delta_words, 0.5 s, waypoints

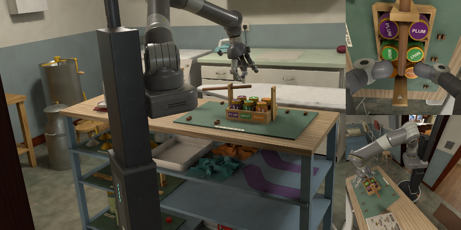R 301 441 1846, 11 99 -8, 55 0 84, 27, tips 0 -26 158, 30 122 159, 0 24 160, -30 123 159. Base. Camera 645, -2 31 95, 100 8 0

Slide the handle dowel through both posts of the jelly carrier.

R left 1 down 41 away 1 tipaway 0 close 1t500500500i500503498m500500500r500503497 B500500500
